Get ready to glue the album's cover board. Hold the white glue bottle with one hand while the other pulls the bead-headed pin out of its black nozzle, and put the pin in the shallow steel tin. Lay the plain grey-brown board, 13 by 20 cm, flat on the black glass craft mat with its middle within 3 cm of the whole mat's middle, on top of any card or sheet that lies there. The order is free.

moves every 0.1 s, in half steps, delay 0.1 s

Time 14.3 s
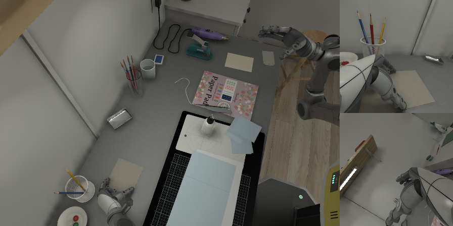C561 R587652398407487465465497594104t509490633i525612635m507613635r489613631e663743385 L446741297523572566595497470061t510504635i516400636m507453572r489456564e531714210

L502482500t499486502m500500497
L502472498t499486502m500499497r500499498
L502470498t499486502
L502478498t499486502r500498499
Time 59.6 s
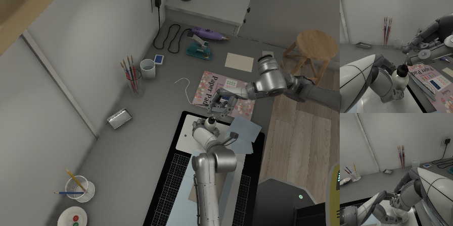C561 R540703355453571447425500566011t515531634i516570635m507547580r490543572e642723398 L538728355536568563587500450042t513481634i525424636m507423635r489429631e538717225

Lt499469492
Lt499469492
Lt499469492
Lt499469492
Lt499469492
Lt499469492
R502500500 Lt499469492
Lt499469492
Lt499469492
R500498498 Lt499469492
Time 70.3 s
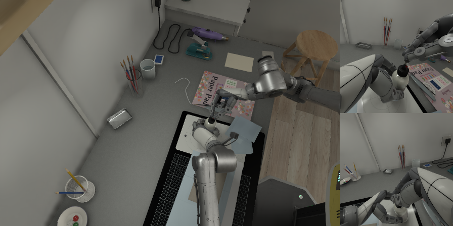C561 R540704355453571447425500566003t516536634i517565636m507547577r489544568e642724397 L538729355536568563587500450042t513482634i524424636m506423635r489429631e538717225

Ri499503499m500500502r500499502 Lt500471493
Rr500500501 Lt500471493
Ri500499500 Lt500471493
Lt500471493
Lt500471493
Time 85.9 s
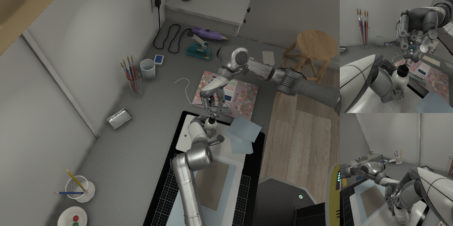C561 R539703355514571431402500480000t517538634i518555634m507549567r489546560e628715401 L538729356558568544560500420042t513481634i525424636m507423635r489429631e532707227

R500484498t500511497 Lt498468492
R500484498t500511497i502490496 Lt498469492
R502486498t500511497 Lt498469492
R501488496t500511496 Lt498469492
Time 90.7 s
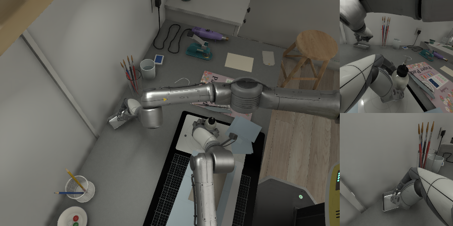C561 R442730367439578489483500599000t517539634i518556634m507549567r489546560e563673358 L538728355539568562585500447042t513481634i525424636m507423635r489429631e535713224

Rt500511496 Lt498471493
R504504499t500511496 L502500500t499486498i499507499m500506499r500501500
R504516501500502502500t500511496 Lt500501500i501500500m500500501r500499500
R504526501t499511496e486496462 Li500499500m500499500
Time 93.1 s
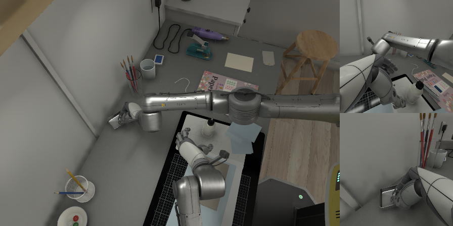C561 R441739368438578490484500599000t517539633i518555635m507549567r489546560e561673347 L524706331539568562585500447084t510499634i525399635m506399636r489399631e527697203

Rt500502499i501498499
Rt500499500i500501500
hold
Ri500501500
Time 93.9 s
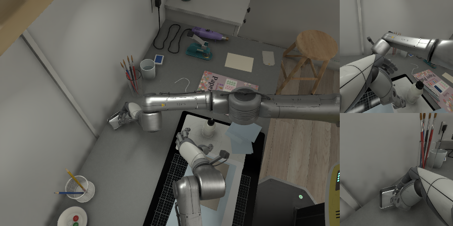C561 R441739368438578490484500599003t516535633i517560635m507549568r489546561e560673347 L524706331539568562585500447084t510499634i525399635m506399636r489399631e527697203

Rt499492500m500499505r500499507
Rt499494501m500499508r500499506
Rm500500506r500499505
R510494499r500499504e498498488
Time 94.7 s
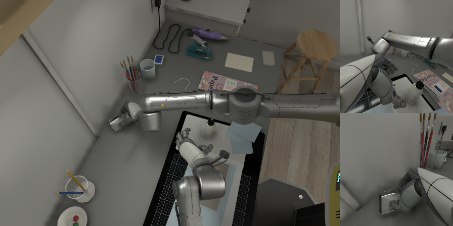C561 R441737368438578490484500599014t515527635i516568635m507547579r489543571e561673349 L524706331539568562585500447084t510499634i525399635m506399636r489399631e527697203

R514452502t501505499e507480547
R523442503t501504500
R541434506
R558434508
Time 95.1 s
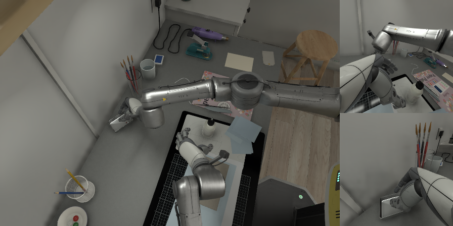C561 R445726369438578491484499599008t516533634i516568635m507547580r489543571e564667365 L524706331539568562585500447084t510499634i525399635m506399636r489399631e527697203

R564442511
R560454509
R548464507
R535474505
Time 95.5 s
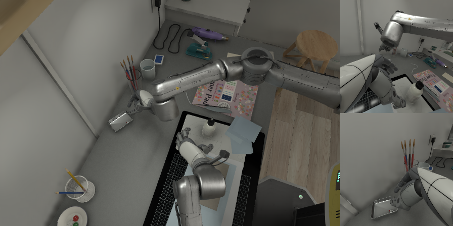C561 R457716371437577490484499599008t516533634i516568635m507547580r489543571e572660381 L524706332539568562585500447084t510499634i525399635m506399636r489399631e527697203

R518484501
hold
hold
hold
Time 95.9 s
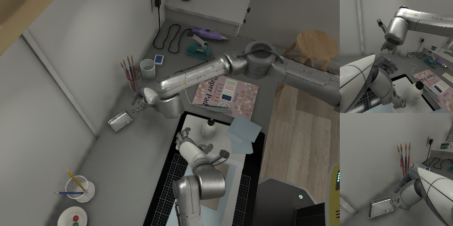C561 R459715371438578490484500599008t516533634i516568635m507547580r489543571e574659384 L524706332539568562585500447084t510499634i525399635m506399636r489399631e527697203

hold
hold
R500498500
hold
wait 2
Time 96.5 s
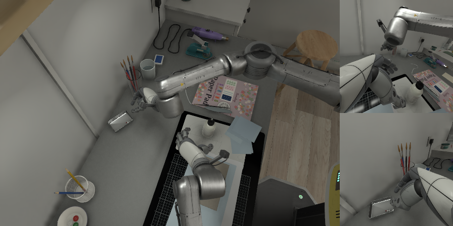C561 R459715371438578490484500599008t516533634i516568635m507547580r489543571e573659383 L524706332539568562585500447084t510499634i525399635m506399636r489399631e527697203

hold
hold
hold
hold
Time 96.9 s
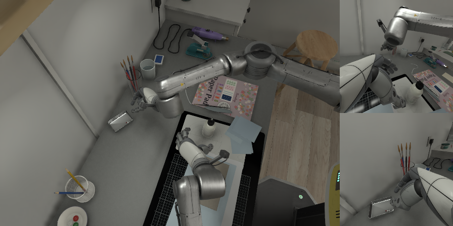C561 R459715371438578490484500599008t516533634i516568635m507547580r489543571e573659383 L524706332539568562585500447084t510499634i525399635m506399636r489399631e527697203

hold
hold
hold
hold
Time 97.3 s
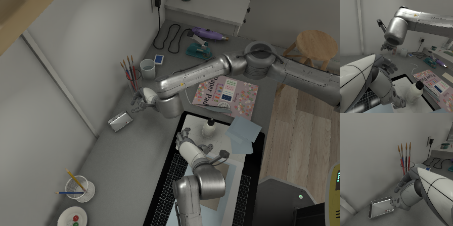C561 R459715371438578490484500599008t516533634i516568635m507547580r489543571e573659383 L524706332539568562585500447084t510499634i525399635m506399636r489399631e527697203

done
